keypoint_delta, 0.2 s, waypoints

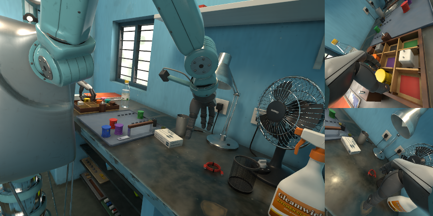R 127 171 452, 0 100 0, 60 0 80, 96, tips 15 -12 123, 21 106 124, 4 106 125. L -515 321 1194, 4 100 3, -100 4 0, 59, tips 14 -10 125, 21 -85 125, 4 -84 125. Base. Camera 376, 3 25 97, 99 -13 0

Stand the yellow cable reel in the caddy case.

R500500500 L508473486495501500504500500t502505500i500500500m500501500 B500500500
